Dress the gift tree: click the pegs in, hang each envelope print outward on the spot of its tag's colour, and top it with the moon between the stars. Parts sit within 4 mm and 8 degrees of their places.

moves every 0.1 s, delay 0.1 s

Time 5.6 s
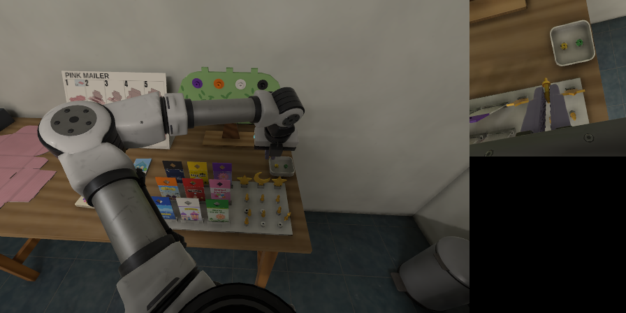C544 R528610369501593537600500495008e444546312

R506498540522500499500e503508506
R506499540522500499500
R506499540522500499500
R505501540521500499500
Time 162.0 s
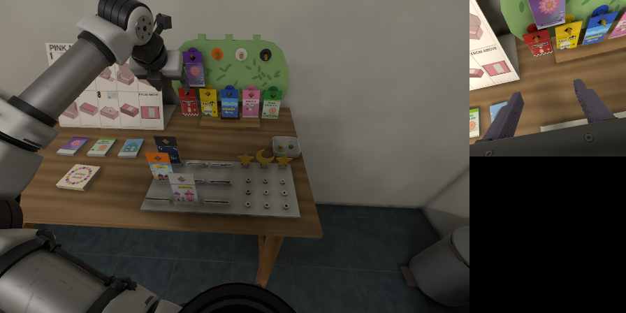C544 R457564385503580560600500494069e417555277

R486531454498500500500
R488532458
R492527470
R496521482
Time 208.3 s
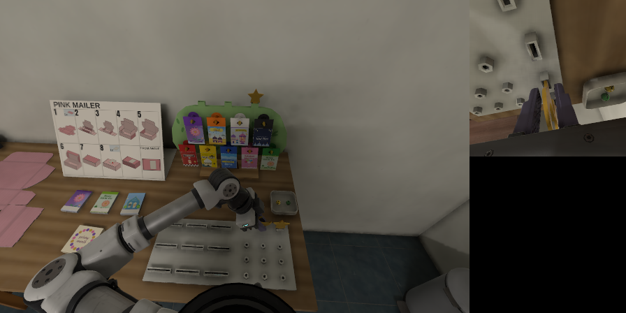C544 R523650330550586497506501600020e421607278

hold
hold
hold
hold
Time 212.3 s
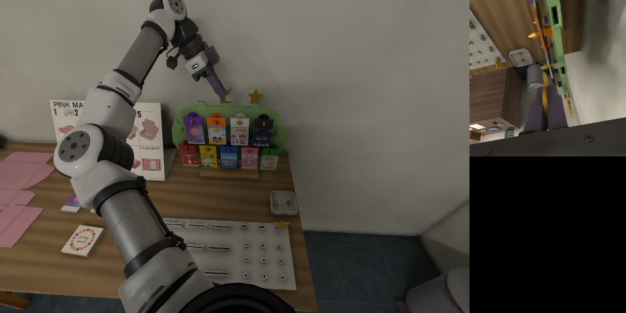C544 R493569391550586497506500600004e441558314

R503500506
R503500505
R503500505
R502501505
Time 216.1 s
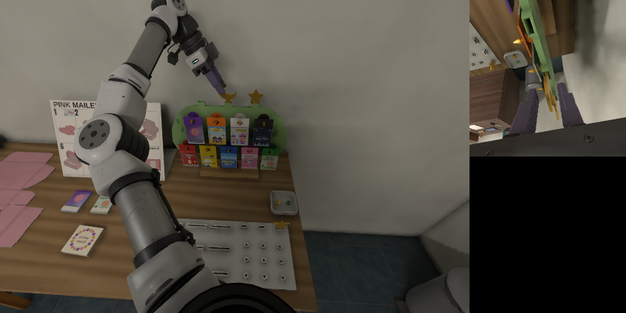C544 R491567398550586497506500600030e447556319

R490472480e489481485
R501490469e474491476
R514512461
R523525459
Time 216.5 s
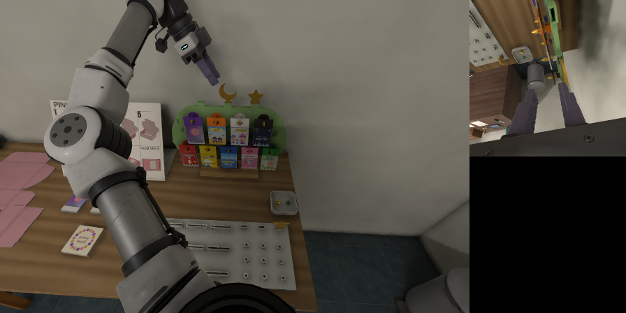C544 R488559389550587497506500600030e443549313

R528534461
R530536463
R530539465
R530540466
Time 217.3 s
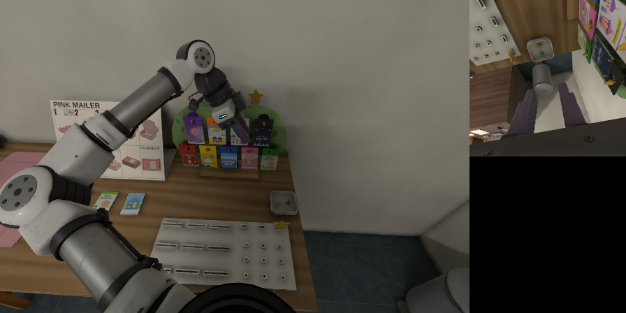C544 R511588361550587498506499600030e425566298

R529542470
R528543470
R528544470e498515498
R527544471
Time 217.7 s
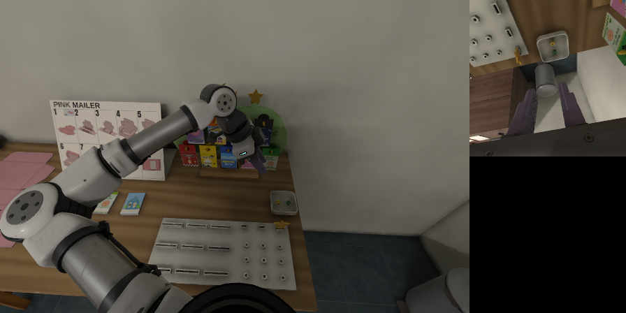C544 R522606348550587497506500600030e423574295

R526544471
R525544471
R524544472
R520543474
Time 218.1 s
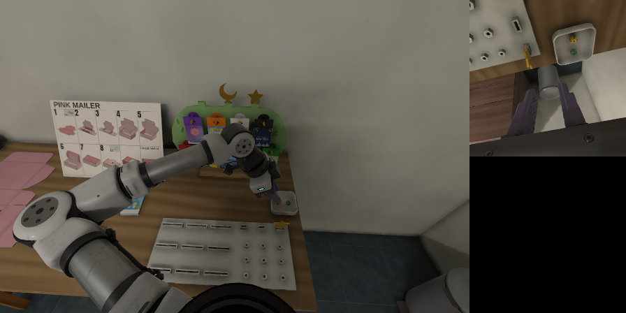C544 R532623337550587497506500600030e423580295

R514535480
R507525487
R502513494
R500505498
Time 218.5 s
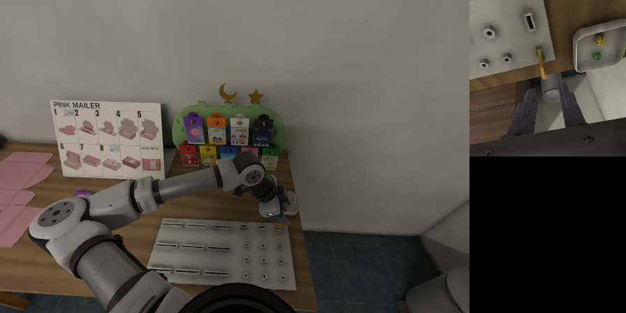C544 R537636329550586497506500600030e424586296

hold
hold
R500508500500500501490
R500516500
R500523500
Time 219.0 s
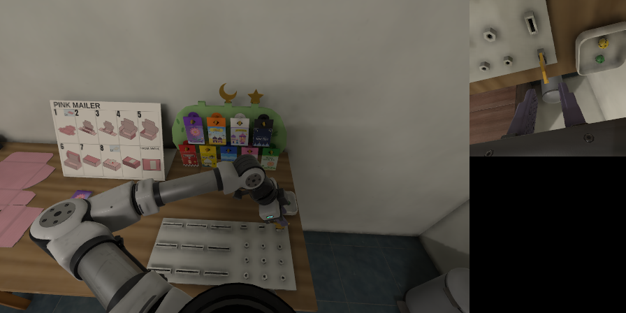C544 R537639329550587497506500600030e424587296

R499525500
R499523499
R500519500
R500511500
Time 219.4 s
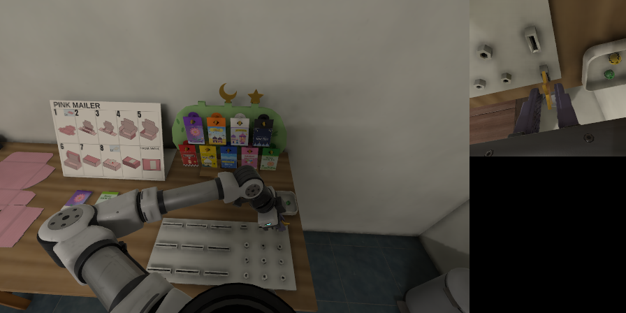C544 R537648329550587497506500600020e425591295

hold
hold
R500500500500500500480
hold
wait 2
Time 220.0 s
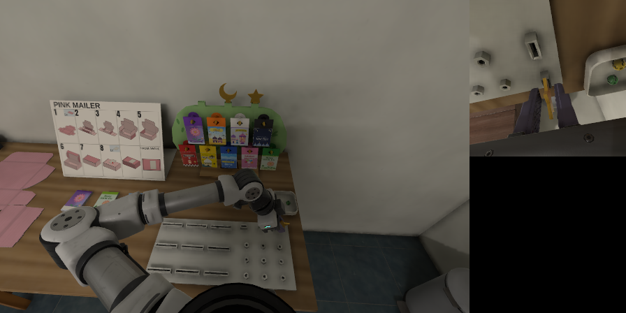C544 R537650329550587497506500600020e425593295

hold
hold
hold
hold
R500490500
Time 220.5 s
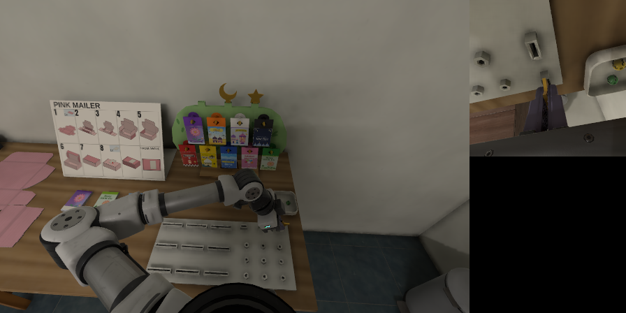C544 R537650329550587497506500600004e425593295

R499480502
R496470508
R491466516
R482461524
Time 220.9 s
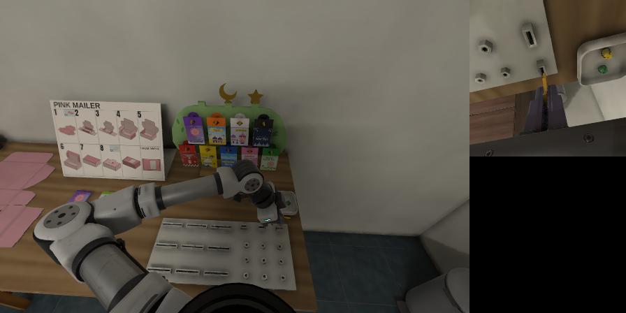C544 R536641331549587497506500600004e424589296

R474458527e493484492
R469457527e494485491
R467458526
R465459526
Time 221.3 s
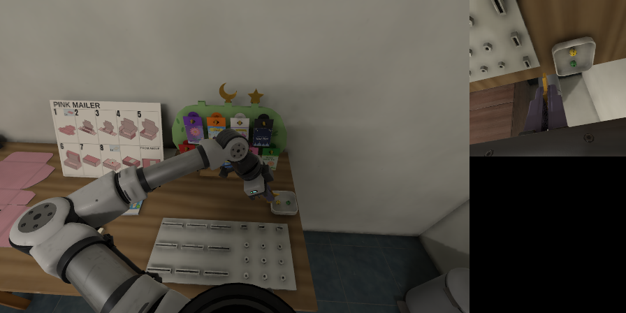C544 R526625341549587497506500600004e422582293

R464460526
R463460526
R463461526
R462461526
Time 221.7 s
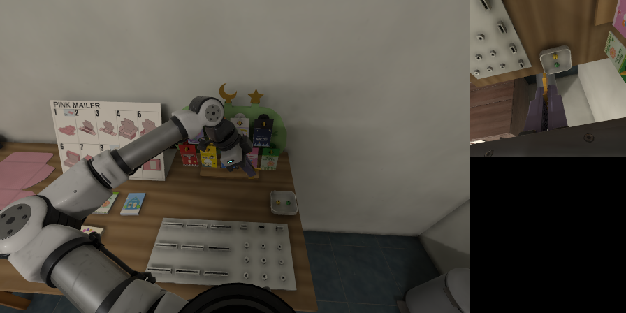C544 R512609352550587497506500600004e420576290

R462462526
R462463526
R463463527
R463463528
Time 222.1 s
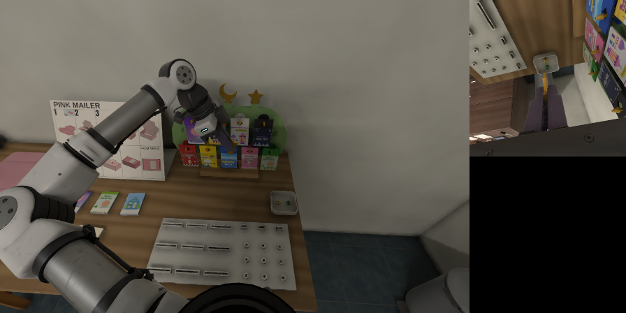C544 R496593362550587497506500600004e421569290

R463464529
R463466531
R464467533
R466470536
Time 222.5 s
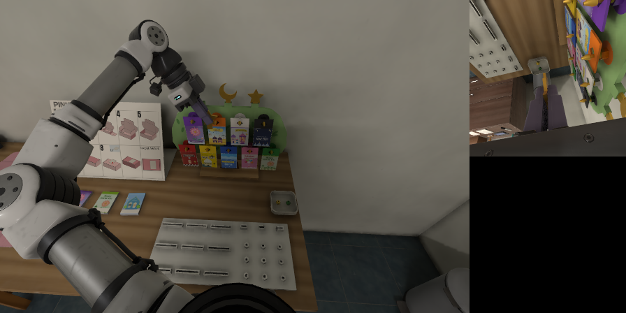C544 R481579374550587497506500600004e424562295

R470474537
R480483533
R489492526
R497498515
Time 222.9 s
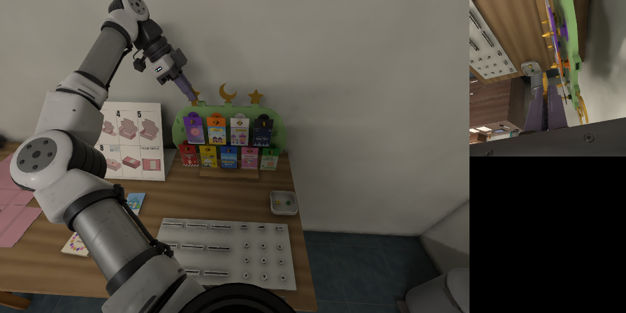C544 R471569388550587497506500600004e434555305

hold
R500501501
hold
hold
R500501501
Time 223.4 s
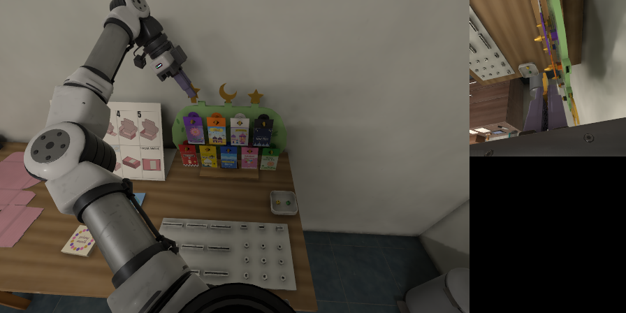C544 R471569390549587497506500600004e437553309

R501500503
R502500505
R503500506
R503501506
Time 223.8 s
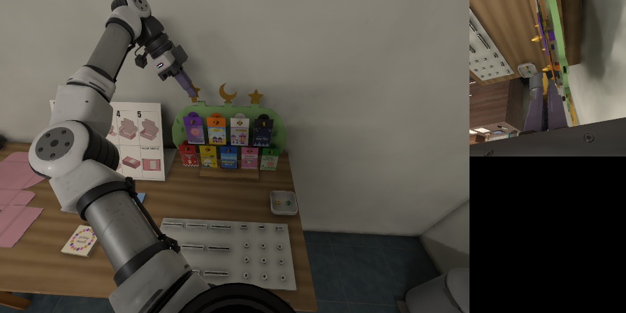C544 R471569392549587497506500600004e438553310

R502501505
R502501505
R503501505
R503501505
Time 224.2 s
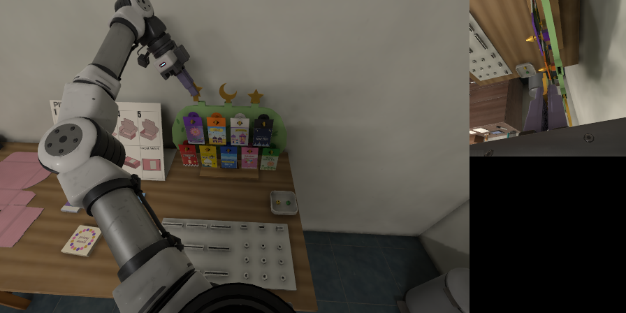C544 R472569394549587497506500600004e440553311

R502501505
R502501505
R503501505
R503501505
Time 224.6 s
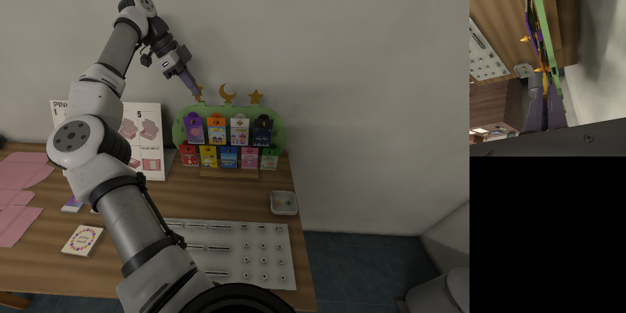C544 R473570396549587497506500600004e442553313

R502501505
R502502505
R503502505
R503503505
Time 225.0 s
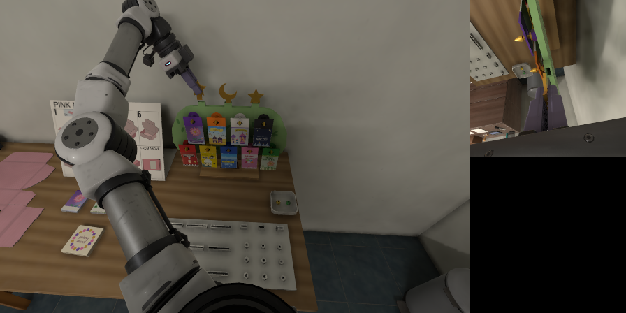C544 R474570398549587497506500600004e444553315

R502504504
R501505502
R500506501
R500506500499500499500
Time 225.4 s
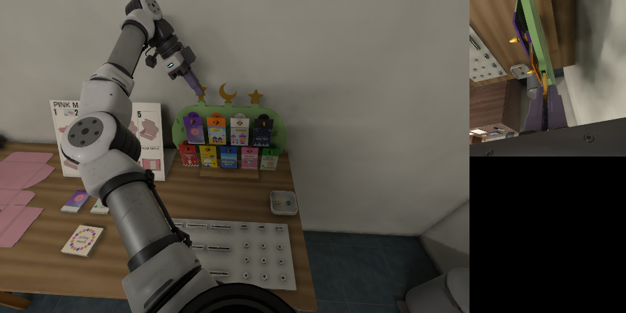C544 R475572399549587497506500600004e445553316

R500506500
R500506500500500500500
R500506500
R500506500
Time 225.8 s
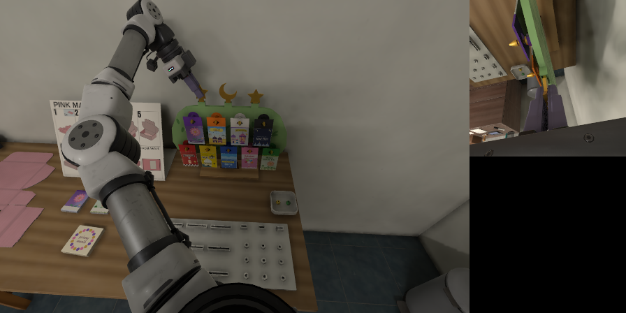C544 R475574399549587497506500600004e444555316

R500506500
R500505500
R500504500
hold
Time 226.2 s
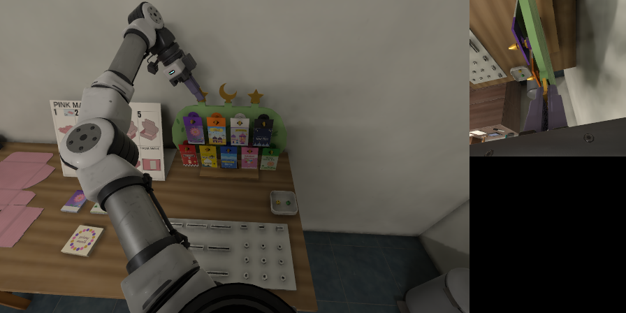C544 R475576399549587497506500600004e443556316

R500504500
hold
hold
R500500500500500500500
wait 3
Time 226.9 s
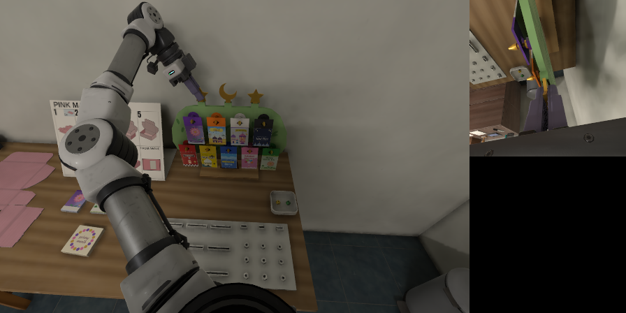C544 R475576399550587498506500600004e443556315

R500501501500500500522
hold
hold
hold
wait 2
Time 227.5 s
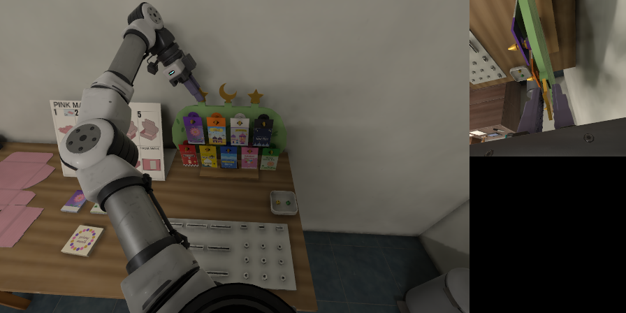C544 R475576399550587497506500600021e443556316

hold
hold
R496494499499500500500
R492489499
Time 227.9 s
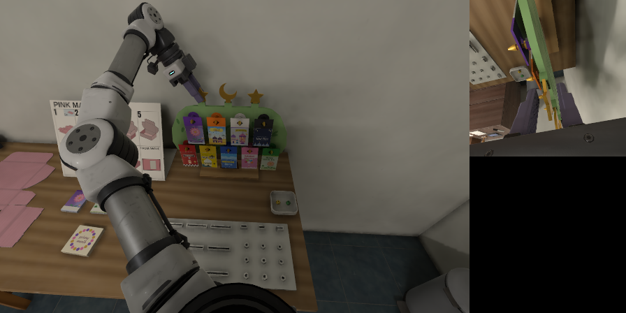C544 R475576399550587497506500600026e443556315

R489482499
R488479498500500500540
R489476487500500500540
R491475474500500500540
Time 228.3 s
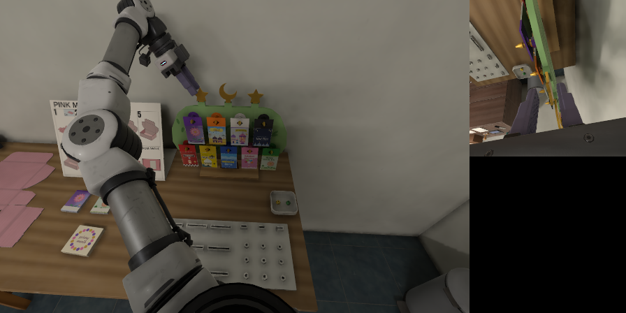C544 R470569399550587497506500600026e446553316

R495480459500500500540
R500487450500500500540e459493453
R505495445500500500540e459494448
R507498444500500500540
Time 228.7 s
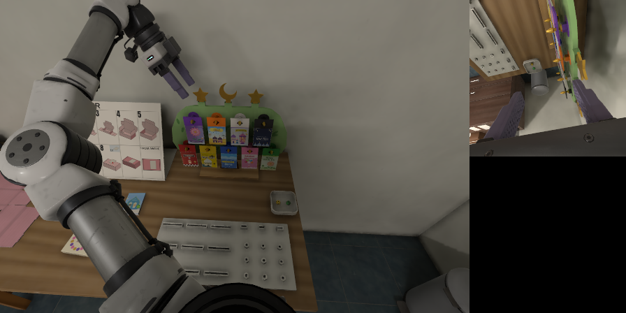C544 R469563382549587497506500600074e434550304

R508499446500500500529
R507500450
R505500460
R503500472499501499500
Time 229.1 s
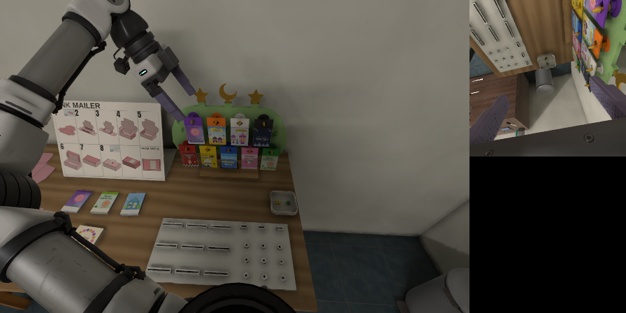C544 R472562361549587498505500600110e422550285

R501500486
hold
hold
R500500500
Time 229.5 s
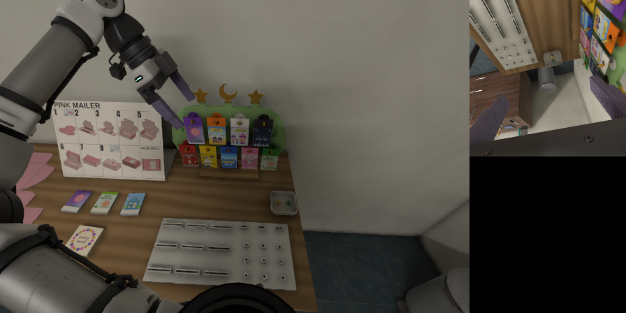C544 R472562356549587497506500600110e419551280

hold
hold
hold
hold
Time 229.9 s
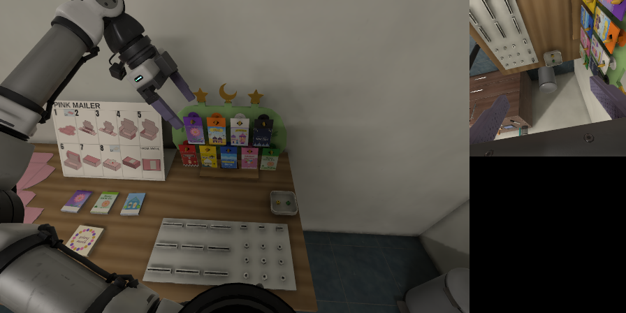C544 R472562356549587497506500600110e419551280

hold
hold
hold
hold
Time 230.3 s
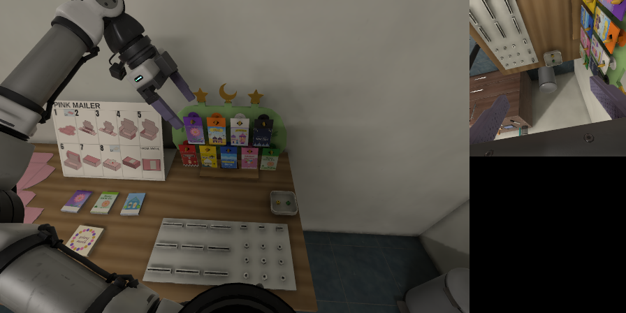C544 R472562356549587497506500600110e419551280

done
